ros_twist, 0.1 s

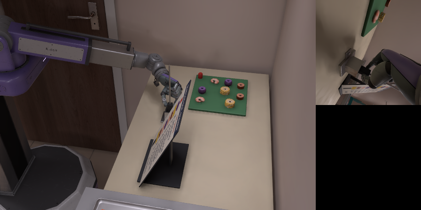R 739 -21 73, -7 -95 -30, 100 -7 -2, 4, tips 18 31 122, 16 66 123, 7 33 70, -8 29 65, -17 30 57. Base. Camera 891 -1211 1030, -13 77 -63, 99 15 -3

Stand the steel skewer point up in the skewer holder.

twist: {linear: {x: 0.000, y: 0.000, z: 0.000}, angular: {x: 0.00, y: 0.00, z: 0.00}}
gripper: {position: 0.018}
thumb: {thumb_x: -0.010, thumb_y: -0.022, thumb_z: 0.001}
index: {index_x: -0.004, index_y: 0.025, index_z: 0.000}
middle: {middle_x: -0.005, middle_y: 0.010, middle_z: 0.039}
ring: {ring_x: -0.005, ring_y: 0.010, ring_z: 0.032}
little: {little_x: 0.000, little_y: 0.005, little_z: 0.041}
cmd_vel: {linear: {x: 0.000, y: 0.000}, angular: {z: 0.00}}
